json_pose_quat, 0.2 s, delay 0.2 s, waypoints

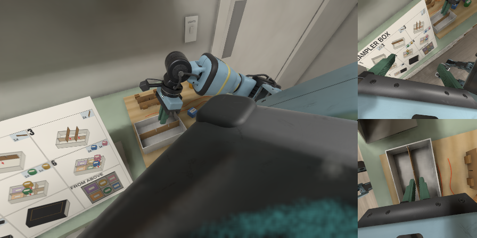R 399 -275 983, 13 30 -95, 92 -40 0, 12. L 328 146 1233, 41 -45 -80, -90 -33 -28, 110. Base. Head -49 49. Camera 129 -59 1375, 43 -50 -76, -76 -65 0
{"right": {"position": [0.399, -0.275, 0.983], "rotation": [0.089, -0.824, -0.542, -0.138], "gripper": 0.012}, "left": {"position": [0.328, 0.146, 1.233], "rotation": [0.056, 0.751, -0.578, 0.315], "gripper": 0.110}, "base": [0.000, 0.000, 0.000], "head": [-0.861, 0.856]}

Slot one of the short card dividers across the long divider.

{"right": {"position": [0.460, -0.315, 1.003], "rotation": [0.095, -0.823, -0.543, -0.138], "gripper": 0.024}, "left": {"position": [0.327, 0.145, 1.232], "rotation": [0.057, 0.751, -0.578, 0.312]}, "head": [-0.857, 0.855]}
